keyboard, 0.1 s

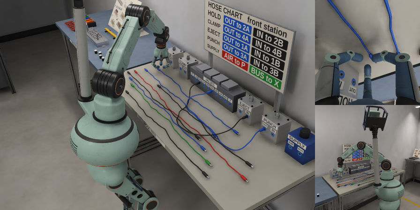R -41 973 1874, -6 99 12, -86 -11 49, 24, tips 0 -20 133, 17 10 132, -17 10 133. Base. Camera 1004, -4 56 83, 100 7 0

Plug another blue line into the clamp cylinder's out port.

> f8 s1 x1
